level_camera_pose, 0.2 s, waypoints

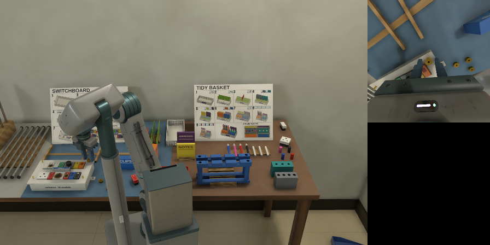R -476 988 1255, 0 100 1, 90 0 -43, 32. Base. Camera 1064, -1 54 84, 100 2 0
R381747564500600501590500457032 B500500500

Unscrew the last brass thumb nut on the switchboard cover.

R381748564500600501553500415032
